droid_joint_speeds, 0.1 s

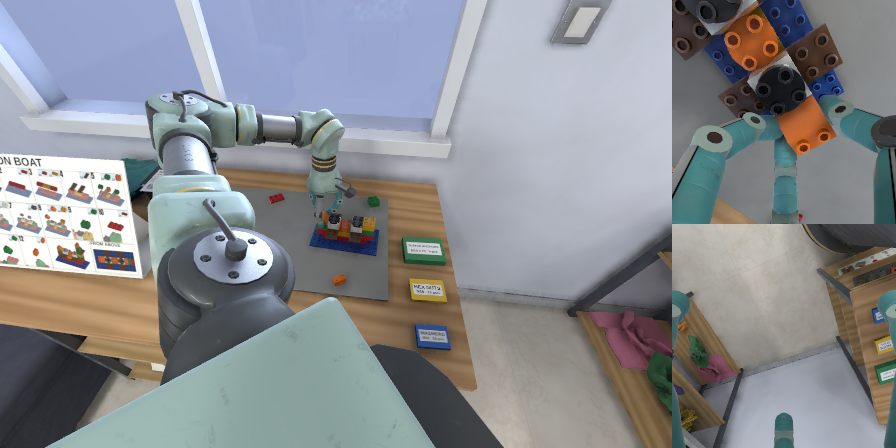R joints 113 35 -79 105 -116 136 114, 426 -153 382, 0 0 -100, 0 100 0, 142, tips 0 -82 147, 71 41 147, -71 41 147. L joints 68 92 -84 100 -116 92 -154, 317 560 83, -6 -6 -100, -69 -72 8, 22, tips 0 38 150, 7 -5 145, -10 -4 145. Torso joints 335. Base. Head 59 46. Camera 65 70 611, 35 60 -72, 86 -51 0

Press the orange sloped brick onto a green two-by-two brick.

[0.00, 0.01, 0.01, 0.01, 0.00, 0.00, 0.00, 0.00, 0.000, 0.000, 0.000, 0.000, 0.000, 0.000, 0.000, 0.000, 0.000, 0.00, 0.01, 0.00, 0.02, -0.01, 0.00, 0.01, 0.95, 0.000, 0.000, 0.000, 0.000, 0.000, 0.000, 0.000, 0.000, 0.000, 0.001, 0.000, 0.000, 0.00, 0.00, 0.00]
